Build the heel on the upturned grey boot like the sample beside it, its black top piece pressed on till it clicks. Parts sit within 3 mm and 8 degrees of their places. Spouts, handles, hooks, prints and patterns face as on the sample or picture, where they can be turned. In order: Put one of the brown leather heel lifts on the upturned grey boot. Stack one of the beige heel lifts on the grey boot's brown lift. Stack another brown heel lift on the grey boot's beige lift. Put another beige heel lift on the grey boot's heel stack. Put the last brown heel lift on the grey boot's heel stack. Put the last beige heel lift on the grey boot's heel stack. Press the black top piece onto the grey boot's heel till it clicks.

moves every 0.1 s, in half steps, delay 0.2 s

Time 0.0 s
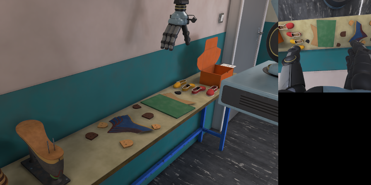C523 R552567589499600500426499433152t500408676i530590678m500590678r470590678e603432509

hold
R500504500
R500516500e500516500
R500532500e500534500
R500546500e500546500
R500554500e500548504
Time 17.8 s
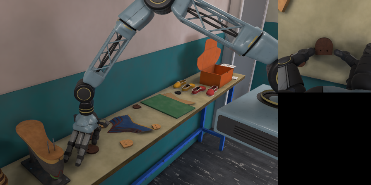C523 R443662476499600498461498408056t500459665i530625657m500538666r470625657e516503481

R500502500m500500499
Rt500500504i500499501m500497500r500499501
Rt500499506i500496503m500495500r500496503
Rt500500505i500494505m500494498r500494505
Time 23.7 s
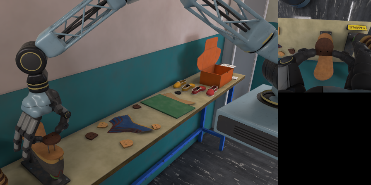C523 R421614425502600503434504425046t500463660i530596676m500532661r470595676e517487445

R500512500
R500510500
R500510500
R500510500
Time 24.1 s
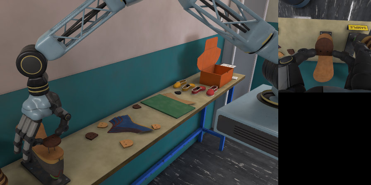C523 R421617425502600503434504425046t500463660i530596676m500532661r470595676e517488445

R500512500
R500510500
R500510500
R500510500
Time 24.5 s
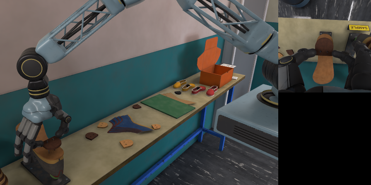C523 R421619425502600503434504425046t500463660i530596676m500532661r470595676e516489445

R500510500
R500510500
R500510500
R500512500
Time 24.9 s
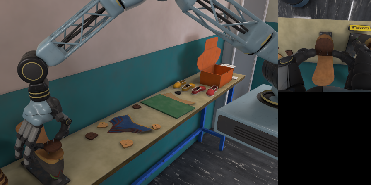C523 R421621425502600503434504425046t500463660i530596676m500532661r470595676e515491445

R500512500
R500512500
R500510500
R500510500498500500500
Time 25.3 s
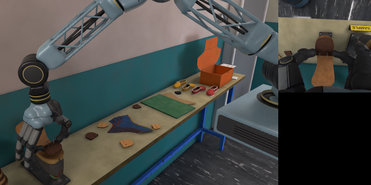C523 R421624425502600503434504425046t500462660i530596676m500532661r470595676e514492445

R500510500
R500510500
R500510500
R500510500
